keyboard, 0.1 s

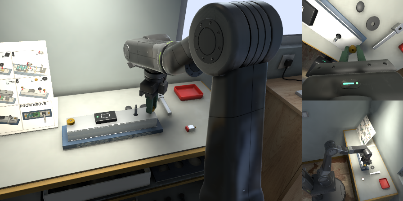R 36 495 658, 0 100 0, 45 0 90, 24. Base. Camera 587, 4 58 82, 100 -7 0

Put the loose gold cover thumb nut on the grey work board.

> r5 x23
